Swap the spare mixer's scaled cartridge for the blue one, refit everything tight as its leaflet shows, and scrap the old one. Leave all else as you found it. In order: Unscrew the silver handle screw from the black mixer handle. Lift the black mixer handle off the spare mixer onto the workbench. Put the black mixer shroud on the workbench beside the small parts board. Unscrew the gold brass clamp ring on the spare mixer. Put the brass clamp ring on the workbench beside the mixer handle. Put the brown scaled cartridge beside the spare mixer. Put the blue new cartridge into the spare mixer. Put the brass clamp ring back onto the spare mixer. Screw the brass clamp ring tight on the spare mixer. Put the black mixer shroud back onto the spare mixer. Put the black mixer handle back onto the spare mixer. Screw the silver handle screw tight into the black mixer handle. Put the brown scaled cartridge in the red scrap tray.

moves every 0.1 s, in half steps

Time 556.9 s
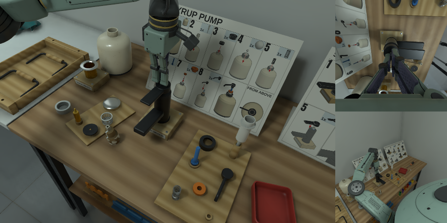C547 R504597373500600500453500412000e416554364

hold
R502500500500512500500e500496498
R504502501500554500500
R503504503500596500500e507518506
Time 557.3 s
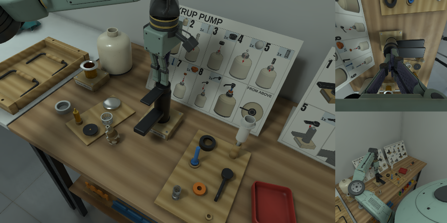C547 R505597373500600500437500422000e417555364

R505504503500612500500
R505504503500614502500e511520505
R506504501500616502500
R506504500500616500500e509518504
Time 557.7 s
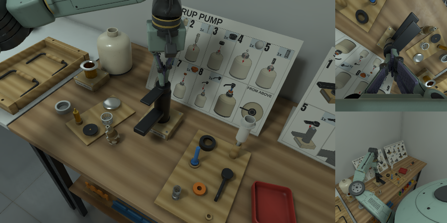C547 R506597374500600500400500497000e419559365

R507504498500616500500
R505504497500618500500e510516502
R505504497500616500500
R503504497500616500500e507514504
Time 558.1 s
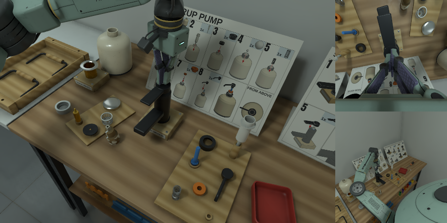C547 R507597373500600500434500576000e421563365

R503504497500616500500
R501504494500616500500e500490498
R500504494500618500500e494486499
R499504496500616500500
